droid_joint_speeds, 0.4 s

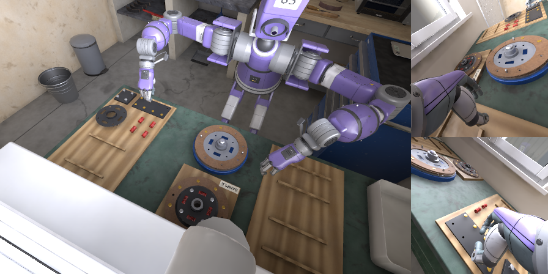R joints 136 113 -99 124 93 -57 -9, 381 -416 52, 0 0 -100, 95 32 0, 10, tips 18 29 106, 18 65 108, 6 44 74, -10 40 66. L joints 143 65 -109 113 95 -48 1, 522 188 72, 0 0 -100, -69 72 0, 43, tips 14 -18 124, 23 -75 126, 6 -76 126, -10 -40 66. Torso joints 287. Base. Camera 960 51 730, -57 -17 -80, -39 92 7

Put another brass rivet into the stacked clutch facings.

[-0.03, -0.01, -0.18, -0.17, 0.14, 0.16, -0.39, 0.90, 0.000, 0.000, 0.000, 0.000, 0.000, 0.000, 0.000, 0.000, 0.000, 0.000, 0.000, 0.000, 0.01, 0.00, 0.00, 0.00, 0.00, 0.00, 0.00, 0.55, 0.000, 0.000, 0.000, 0.000, 0.000, 0.000, 0.000, 0.000, 0.000, 0.000, 0.000, 0.000, -0.002, 0.000, 0.000, 0.000]
